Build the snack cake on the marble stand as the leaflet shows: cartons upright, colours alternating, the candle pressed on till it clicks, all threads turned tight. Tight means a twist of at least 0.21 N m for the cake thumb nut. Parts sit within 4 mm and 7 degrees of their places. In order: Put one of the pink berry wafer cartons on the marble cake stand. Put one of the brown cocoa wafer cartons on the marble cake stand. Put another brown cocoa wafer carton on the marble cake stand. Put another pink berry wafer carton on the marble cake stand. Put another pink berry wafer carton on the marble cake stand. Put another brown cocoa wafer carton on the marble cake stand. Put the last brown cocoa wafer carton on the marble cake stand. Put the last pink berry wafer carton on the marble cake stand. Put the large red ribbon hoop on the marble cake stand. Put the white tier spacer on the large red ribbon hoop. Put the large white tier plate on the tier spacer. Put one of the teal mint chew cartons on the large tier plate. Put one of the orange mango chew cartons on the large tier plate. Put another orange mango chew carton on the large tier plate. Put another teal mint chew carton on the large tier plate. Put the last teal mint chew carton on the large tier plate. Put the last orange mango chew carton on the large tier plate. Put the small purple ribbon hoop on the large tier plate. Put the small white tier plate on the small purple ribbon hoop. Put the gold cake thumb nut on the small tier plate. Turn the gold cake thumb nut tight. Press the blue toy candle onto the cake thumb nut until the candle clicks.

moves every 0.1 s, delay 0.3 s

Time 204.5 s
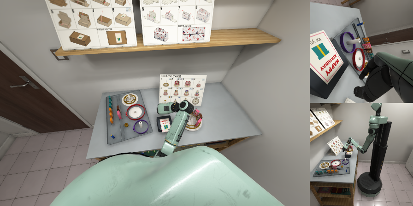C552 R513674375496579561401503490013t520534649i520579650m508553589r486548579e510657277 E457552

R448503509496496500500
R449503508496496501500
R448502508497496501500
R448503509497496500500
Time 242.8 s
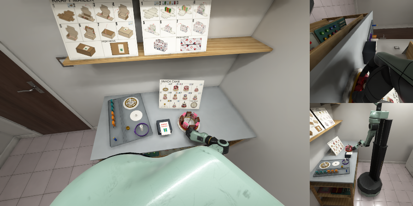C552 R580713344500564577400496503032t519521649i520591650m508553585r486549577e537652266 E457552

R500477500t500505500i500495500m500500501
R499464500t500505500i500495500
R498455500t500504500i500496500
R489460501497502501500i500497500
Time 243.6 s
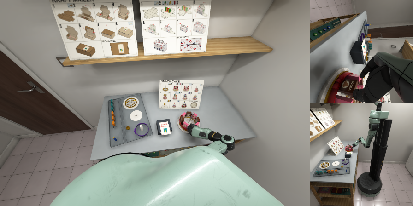C552 R577693345502567574400496506021t520528649i520584650m508552589r486549579e532654265 E457552

R454495504488511503500
R455496505488511504500
R455497505488511505500
R456497506488511505500
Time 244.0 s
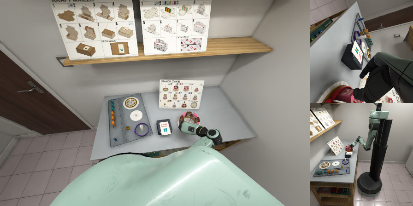C552 R559691346511580559403497523020t520529649i520584650m508552589r486549580e517660261 E457552

R456497505488511505500
R455497505488511506500
R455498505488511507500
R455499505488511508500
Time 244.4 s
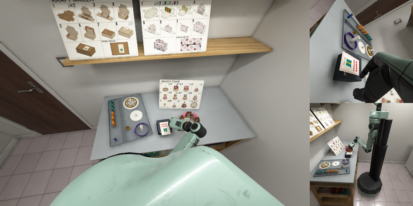C552 R539690347515590540409497540020t520529649i520584650m508552590r486549580e505663257 E457552

R455499505489511508500
R455499506489511508500
R455500505489511509500
R455501505490511510500
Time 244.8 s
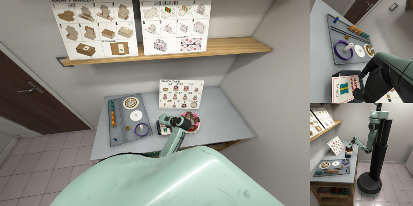C552 R518689349511597519417498556020t520529649i520584650m508552590r486549580e500663256 E457552

R455502505490511510500
R456503505490511511500
R456504505491512511500
R458505504492511511500
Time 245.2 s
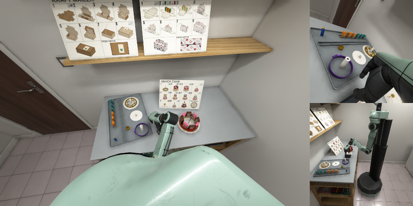C552 R498689350501600501429500570020t520529649i520584650m508552590r486549580e497663256 E457552

R464508503494509510500
R472510502495507508500
R485507501498504505500
R496502501
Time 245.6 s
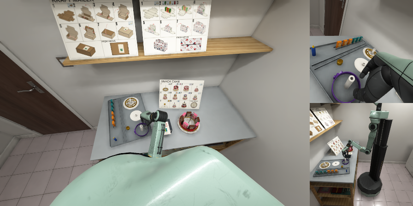C552 R478691352485598488442501581020t520529649i520584650m508552590r486549580e495663256 E457552

hold
hold
R501511500
R501520500500501501500
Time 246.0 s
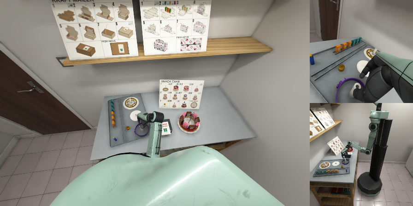C552 R472694352479597486446500584020t520529649i520584650m508552590r486549580e494664255 E457552

R501520500
R501514500500500500500
R500507499
R500502499
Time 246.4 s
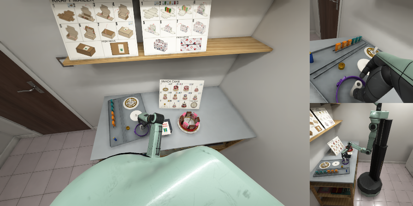C552 R472699352477596486446500584020t520529649i520584650m508552590r486549580e494664254 E457552

hold
hold
Rt500504500i500497500
Rt500505500i500495500
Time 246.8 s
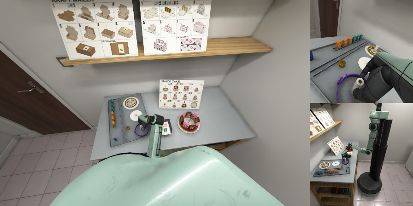C552 R472702352478596486446500584020t520529649i520584650m508552590r486549580e494664253 E457552

Rt500505500
Rt500504500i501495500
Rt500504500i501495500
Rt500504500i501495500
Rt499504500i500495500
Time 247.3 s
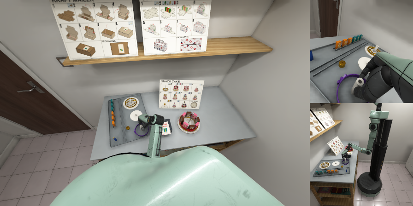C552 R472702352478596486446500584013t520534649i520579650m508552590r486549580e494664253 E457552

Rt500502499i500498499
Rt501506498i501493498m500500498r500500498
Rt501511497i502489497m500499496r500500496
R500493501t501512497i502488497
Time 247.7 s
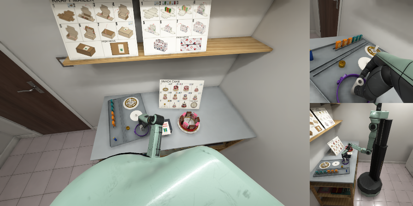C552 R472702352478596486446500584008t519537649i521575651m508552590r486549580e494664253 E457552

R501479501t501513497m500500496r500500496
R511471502500502500500i502488496m500500496r500500497
R528472504500504500500m500500496r500500497
R540475505500506500500m500500496r500501497
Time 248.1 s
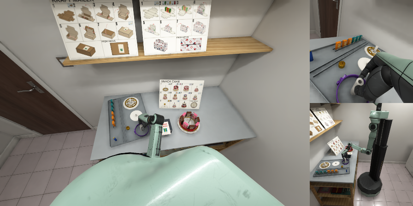C552 R472699352478596486446500584006t520538648i521574650m508551586r486549576e494664253 E457552

R544477506499507500500
R545479507499507500500m500500496r500501497
R546479507500506500500
R546479506500506500500m500501497r500501497
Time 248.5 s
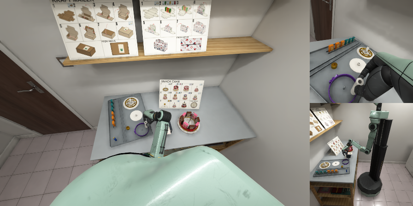C552 R485687354477597489453499588006t520538649i522574650m508552581r486549572e496663258 E457552

R546480507499507499500
R546481507499507499500
R547480507500507500500m500502499r500501499
R547480507500507500500
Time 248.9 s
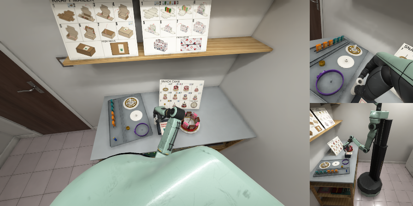C552 R506678357475596491462499593006t520538649i522574650m508552577r486550569e502662265 E457552

R546481507499507499500
R546482507500507499500
R546482506500507500500
R546482506500507500500
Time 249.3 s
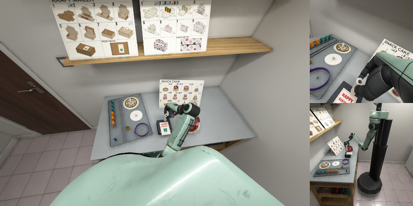C552 R526669360474596494472499596007t520538649i522574650m508554575r486552567e511658273 E457552

R546482507500507499500
R547482507500507499500
R547483507500508499500
R546485506500508499500
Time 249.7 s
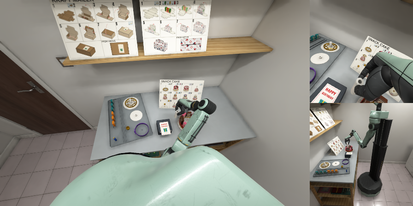C552 R547661363473596496483499599007t520538649i522574650m508554575r486552567e523653280 E457552

R545486506500507499500
R541489506501506499500
R535495505501506499500t502513496
R524500503500504499500
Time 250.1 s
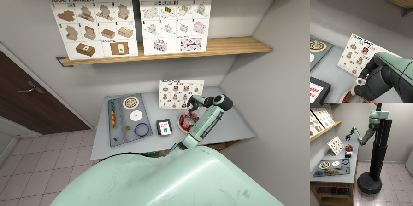C552 R568654366473596499494499600007t520538649i522574650m508554575r486552567e535646286 E457552

R510501501
hold
hold
hold
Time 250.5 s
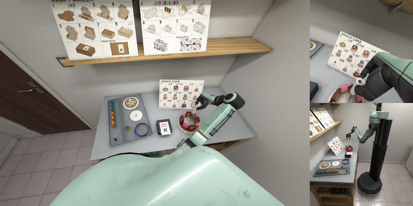C552 R581652369473596501501499600007t520538648i522574650m508554575r486552567e543639288 E457552

hold
R500506500500501500500
R499512499
R499513499
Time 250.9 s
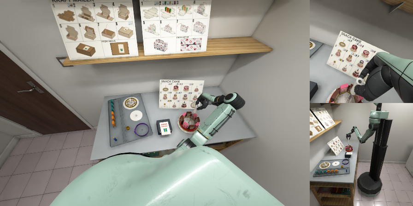C552 R581653368474596501501499600007t520538648i522574650m508555575r486552567e543639288 E457552

R500510500
R500505500
R500501500
hold
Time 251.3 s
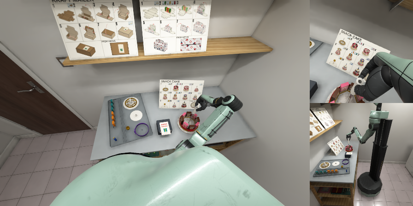C552 R581657368473596501502499600007t520538648i522574650m508555575r486552567e542641287 E457552

hold
R500517499499500499500
R500535499
R499542500
R500541500
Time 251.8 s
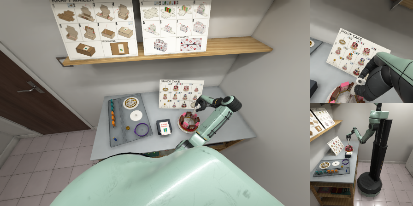C552 R581658368474596501502499600007t520538648i522574650m508555575r486552567e542641287 E457552

R500541500
R499540499
R499537499
R500533500
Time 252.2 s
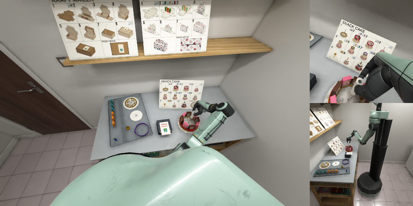C552 R581675368474597500502500600007t520538648i522574650m508555575r486552567e538645284 E457552

R500527500
R500520500
R500514500
R500510499
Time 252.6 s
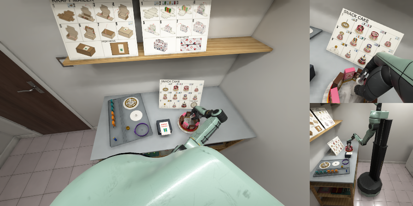C552 R581692368474597500502500600007t520538648i522574650m508555575r486552567e536647282 E457552

R500505499
R500501500
hold
hold
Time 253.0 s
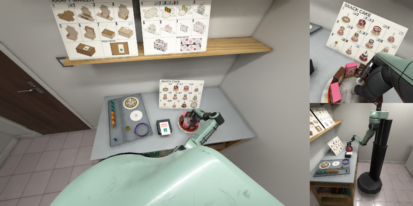C552 R581699368474597501502500600007t520538648i522574650m508555575r486552567e535647281 E457552

Rt501506498i500494498
Rt499500500i500499500
Rt500499500i500501500
hold
Rt500499500i500501500
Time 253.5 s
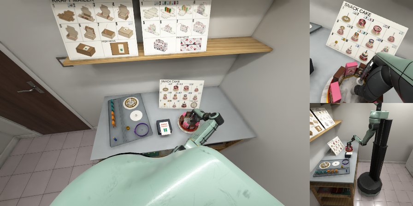C552 R581699368474597501502500600008t520537648i521574650m508555575r486552567e535647281 E457552

Ri500501500
Rt500495500i499505500m500500501r500500501
Rt500495500i499505500m500499506r500498506
Ri499504500m500499507r500497508
Rm500500507r500497508
Rm499502505r500499506
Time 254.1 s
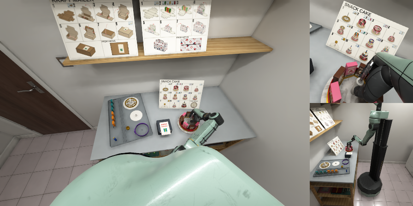C552 R581699368474597501502500600014t520533649i521579650m508554576r486551568e535647281 E457552

Rm499500503r500500504
Rt499500500m500500503
hold
Rm500500502
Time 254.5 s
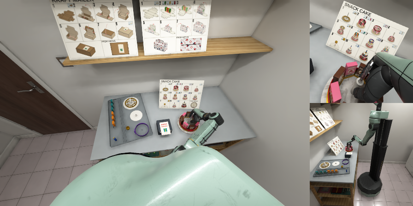C552 R581699368474597501502500600018t520531648i520582650m508555585r486548578e535647281 E457552

R499492500t500498500i499502500
R500477500m500499501
R500463500m500499501
R500453500m500499501
R498450500m500499501
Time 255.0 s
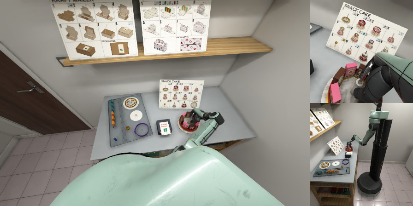C552 R581697368474597501502500600019t519530649i520583650m508554588r486548579e535647281 E457552

R496451502500501501500
R485464507500504502500
R467486514499509503500
R454503518499512504500
